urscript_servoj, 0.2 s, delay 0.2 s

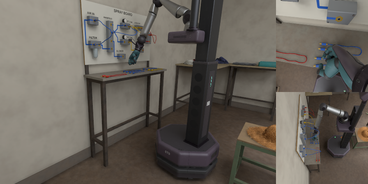R joints -6 61 16 101 44 7 -13, 462 244 862, -45 48 -75, 84 -4 -54, 10, tips 18 29 106, 17 65 108, 6 43 74, -10 40 66, -22 39 60. Torso joints 811. Base. Camera -670 1207 996, 71 -66 -25, -67 -74 2
servoj([-0.0998, 1.0687, 0.2786, 1.7677, 0.7716, 0.1278, -0.2270])
rq_move(228)
set_thumb([0.018, 0.029, 0.106])
set_index([0.017, 0.065, 0.108])
set_middle([0.006, 0.043, 0.074])
set_ring([-0.010, 0.040, 0.066])
set_little([-0.022, 0.039, 0.060])
set_torso([0.811])
set_base([0.000, 0.000, 0.0000])

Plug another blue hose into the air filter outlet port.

servoj([0.2094, 1.2139, 0.5747, 1.8885, 0.4996, -0.2057, -0.4965])
set_middle([0.006, 0.043, 0.075])
set_little([-0.021, 0.039, 0.060])
set_base([0.000, 0.000, -0.0006])
